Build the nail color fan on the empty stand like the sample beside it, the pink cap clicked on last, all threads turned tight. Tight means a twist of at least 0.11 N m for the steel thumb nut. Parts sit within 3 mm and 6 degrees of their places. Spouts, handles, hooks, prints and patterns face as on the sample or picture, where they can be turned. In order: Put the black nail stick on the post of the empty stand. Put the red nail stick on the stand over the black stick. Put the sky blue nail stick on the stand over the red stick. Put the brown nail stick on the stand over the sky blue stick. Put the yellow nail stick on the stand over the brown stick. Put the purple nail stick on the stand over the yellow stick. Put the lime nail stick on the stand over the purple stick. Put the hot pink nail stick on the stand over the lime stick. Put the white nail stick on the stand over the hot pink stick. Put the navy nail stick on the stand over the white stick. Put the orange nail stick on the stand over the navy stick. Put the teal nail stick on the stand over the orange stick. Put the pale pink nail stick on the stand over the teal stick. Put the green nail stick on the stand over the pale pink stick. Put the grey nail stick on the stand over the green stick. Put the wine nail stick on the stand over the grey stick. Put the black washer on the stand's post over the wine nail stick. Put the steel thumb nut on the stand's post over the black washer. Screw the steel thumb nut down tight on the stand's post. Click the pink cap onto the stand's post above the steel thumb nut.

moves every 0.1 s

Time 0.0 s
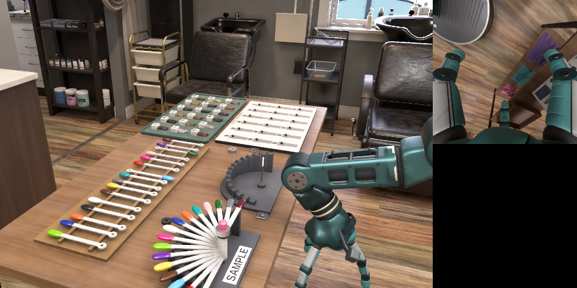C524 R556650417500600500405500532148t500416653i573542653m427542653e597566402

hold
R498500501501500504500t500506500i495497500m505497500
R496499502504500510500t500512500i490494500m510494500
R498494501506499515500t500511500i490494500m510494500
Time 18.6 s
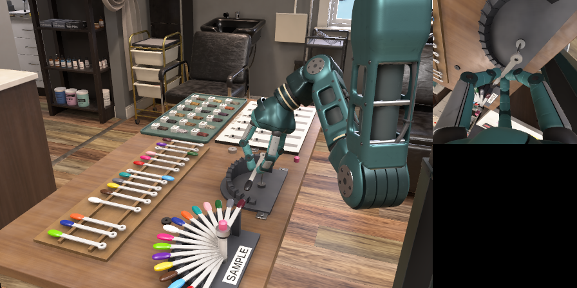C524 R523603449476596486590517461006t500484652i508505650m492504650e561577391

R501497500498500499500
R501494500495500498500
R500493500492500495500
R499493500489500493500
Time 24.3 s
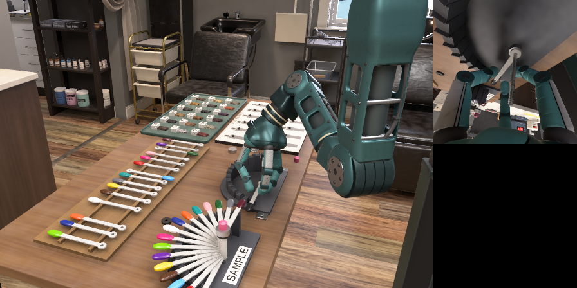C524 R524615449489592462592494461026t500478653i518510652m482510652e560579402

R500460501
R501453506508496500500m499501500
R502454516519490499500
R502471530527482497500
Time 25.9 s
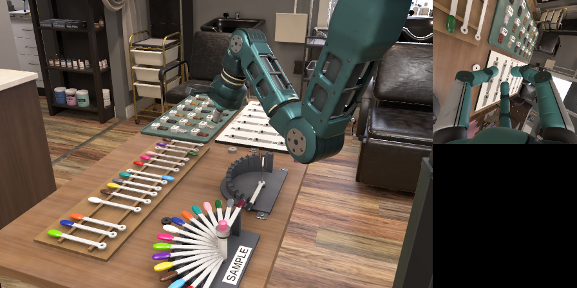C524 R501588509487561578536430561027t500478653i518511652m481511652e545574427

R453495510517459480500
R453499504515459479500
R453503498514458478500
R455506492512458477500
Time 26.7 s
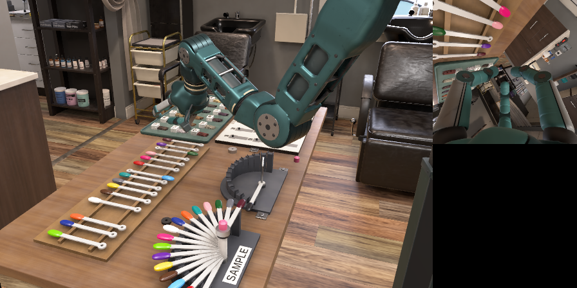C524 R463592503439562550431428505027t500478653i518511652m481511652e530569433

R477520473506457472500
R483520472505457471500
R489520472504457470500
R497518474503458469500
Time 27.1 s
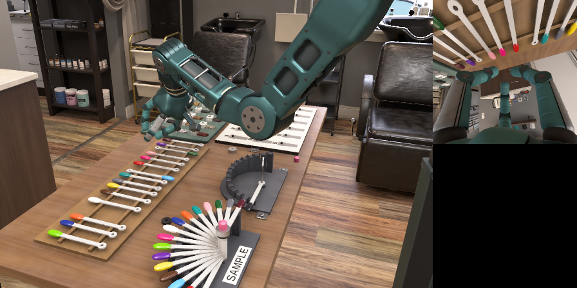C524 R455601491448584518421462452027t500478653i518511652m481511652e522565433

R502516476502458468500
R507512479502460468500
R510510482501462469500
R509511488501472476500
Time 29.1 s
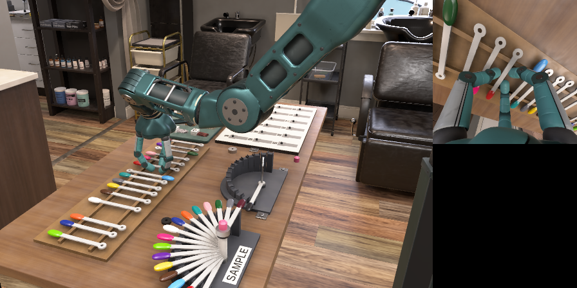C524 R461618480500600500466500406015t500483651i513508651m486508651e513560431

Rt500498502i503502502m498501502
Ri506503503m495503503
Rt500496502i507504503m494504503
Rt500499500i499500500m501500500
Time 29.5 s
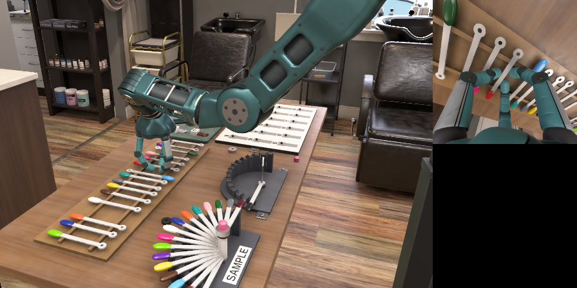C524 R461618480500600500466500406018t500483652i515509652m485509652e513560431

Rt500504499i494496498m506496498
Rt500507497i489494495m510494495
Rt500507497m509495495
Rt500507497i492496496m507496496
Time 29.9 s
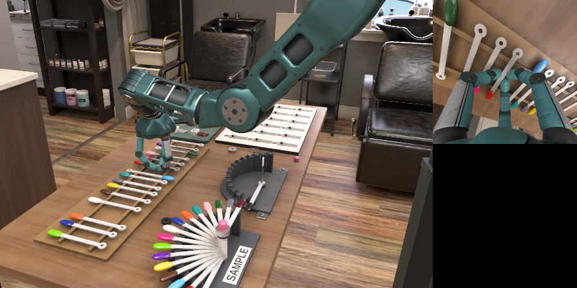C524 R461618480500600500466500406009t500484651i510506650m490506650e513560431

hold
hold
R500494499
R499487500500502502500
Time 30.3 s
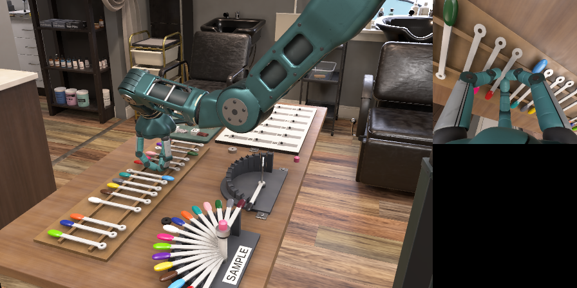C524 R461618480500600500466500406007t500484652i508505649m492505649e513560431

R495479504500511510500
R491474507500522520500
R489470513500532528500
R489469517500538533500
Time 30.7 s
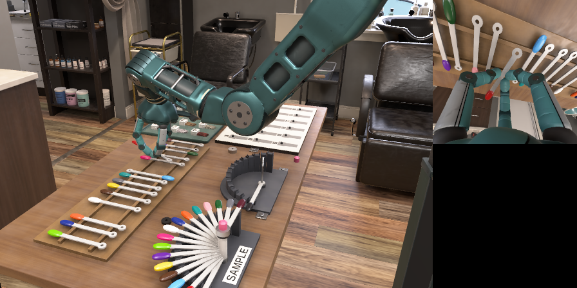C524 R457607483475597504442489419007t500483652i508505649m492505649e516562432

R492468521500541535500
R497466524499541535500
R504464525498541534500
R511464525497541533500
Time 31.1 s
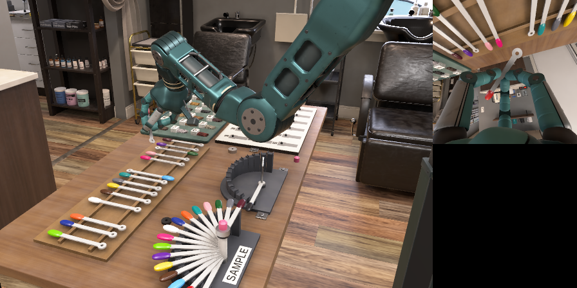C524 R455592493440575530421451463007t500483652i508505649m492505649e524566432

R519465525496541533500
R526467523495541532500
R533469520493541532500
R538473517492540532500
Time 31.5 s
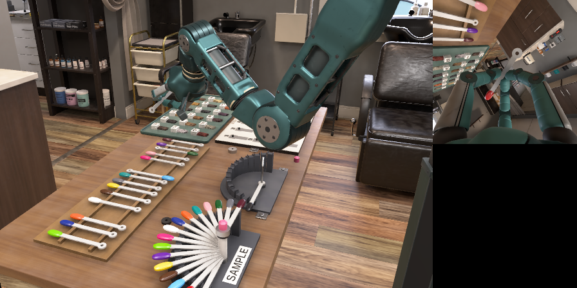C524 R465577504439548563445417511007t500483652i508505649m492505649e531570431

R543479512490540531500
R546484507488540530500
R549489501487540529500
R550495496485540528500
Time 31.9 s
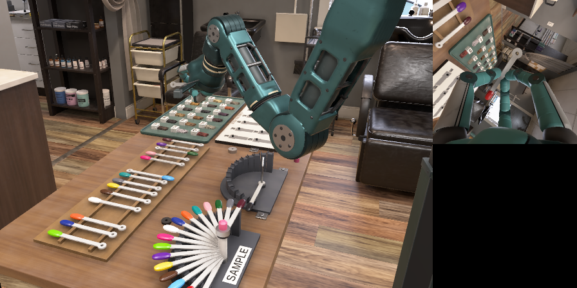C524 R485570507464539585501409542007t500483652i508505649m492505649e539573427

R550502489483540528500
R547507482481539528500
R544512475479538526500
R540515470477537524500
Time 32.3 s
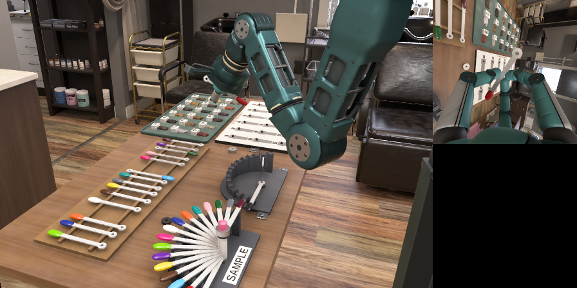C524 R506573500495555583560435547007t500483652i508505649m492505649e547576422

R535518464476536523500
R530520459474535522500
R524521455473534520500
R519521452471534519500
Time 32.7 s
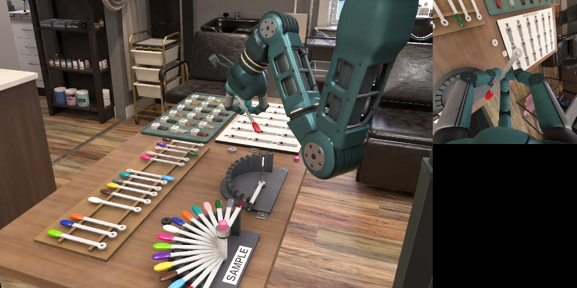C524 R519581483509582556594474524007t500483652i508505649m492505649e553578416

R514522449471532516500
R511524447471530514500
R507524447471528513500
R503523451473526512500
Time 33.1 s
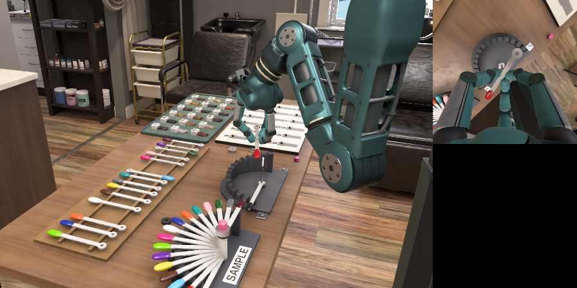C524 R524592460504599513599498486007t500483652i508505649m492505649e559579405

R500519462481520509500
R499515475490513507500
R498510489499506505500
R498506499504502503500
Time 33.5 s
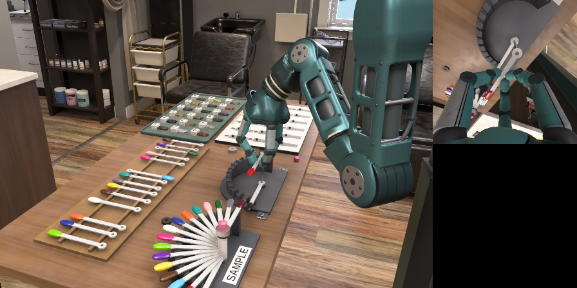C524 R523598448494600496594504465007t500483652i508505649m492505649e564578393

R499503502504500502500
hold
hold
hold
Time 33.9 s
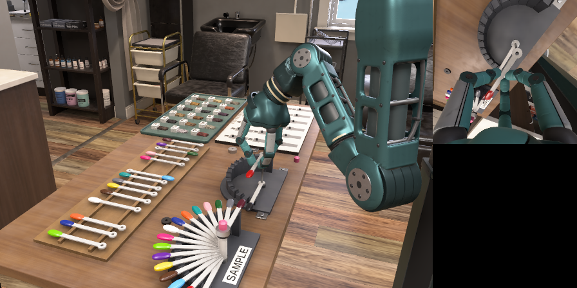C524 R523599448492600499593507465007t500483652i508505649m492505649e565577390

R501504500
R502507500
R501507500
R499505500
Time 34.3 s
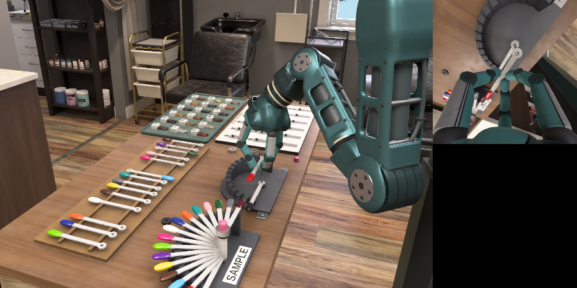C524 R523601448492600499593507465007t500483652i508505649m492505649e565577389

hold
R500501499
hold
R501500500
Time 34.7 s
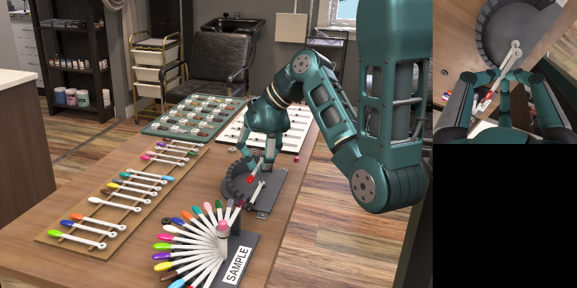C524 R523602448492600499594507465007t500483652i508505649m492505649e566577388

hold
hold
hold
R499504500500501500500
R499508500500502500500
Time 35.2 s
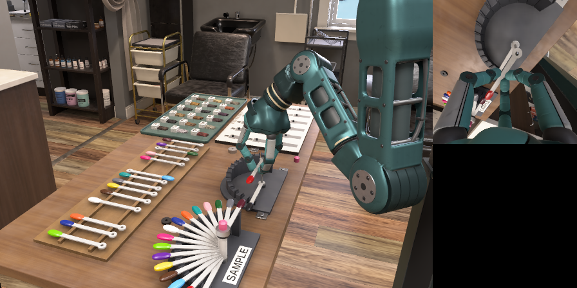C524 R523603448492600499593507464007t500483652i508505649m492505649e566577388

R498512500500505500500
R497514501501508500500
R496515501501509500500
R496515501500510500500
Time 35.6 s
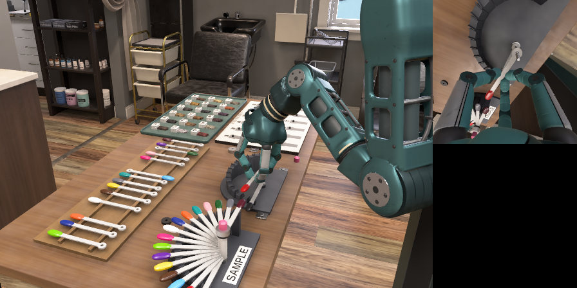C524 R522609449492600501589507454007t500483652i508505649m492505649e569576384

R497516501500509500500
R497516501501508500500
R498514500
R499510500
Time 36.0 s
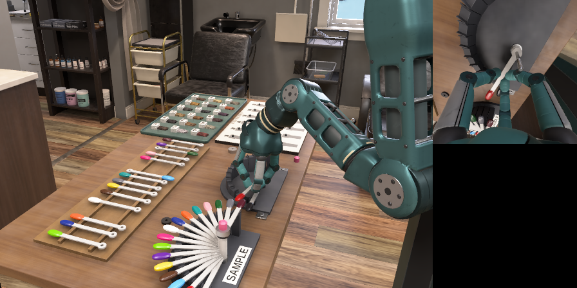C524 R521615449492600502584507446007t500483652i508505649m492505649e572575383

R500505500
hold
hold
R502500501i496498498
R503500502t500505498i500500499m501500500
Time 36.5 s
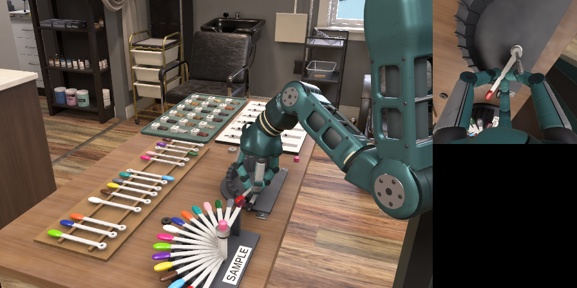C524 R521616449492600502584508447007t500483652i508505649m492505649e572575382

Rt500499500i506504502m494503502
Rt500495500i511506503m490506503
Rt500494501i511506504m490506503
Rm491505502
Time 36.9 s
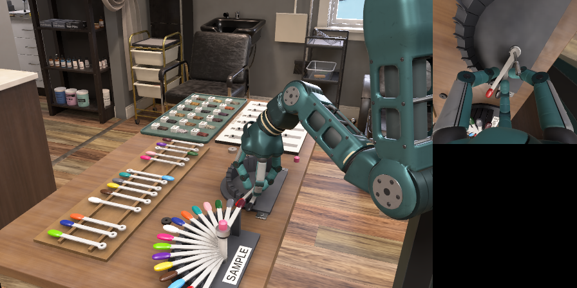C524 R522616449492600502584508447021t500479652i515509651m484509651e571575382

Rt500498500i506504502m493504502
R500500500t500504500i500500501m499500502
R500494500t500504498i495497498m503498499
R499486500t500507498i490494496m508496497
